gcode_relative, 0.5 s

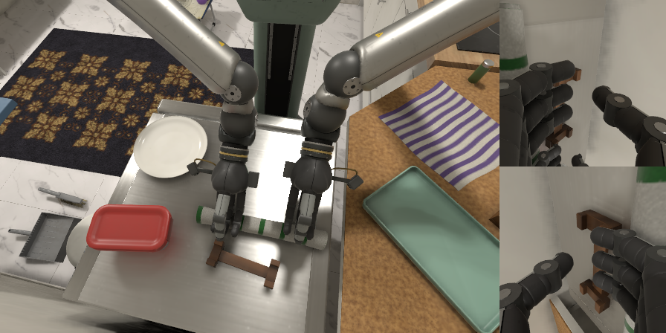R 705 -85 912, 82 -6 -57, -56 6 -82, 16, tips 0 -18 145, 23 16 146, 0 16 146, -23 16 146. L 699 70 945, 82 -9 -57, 56 -6 82, 17, tips 0 18 145, 23 -16 147, 0 -17 147, -23 -16 147. Camera 849 3 1465, -48 -8 -88, -12 99 -2

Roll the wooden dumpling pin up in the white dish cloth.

T1 G91 G1 X21.9 Y-2.4 Z3.7 A0.0 B0.0 C0.0 S16.2
T2 G91 G1 X0.3 Y-0.1 Z-0.2
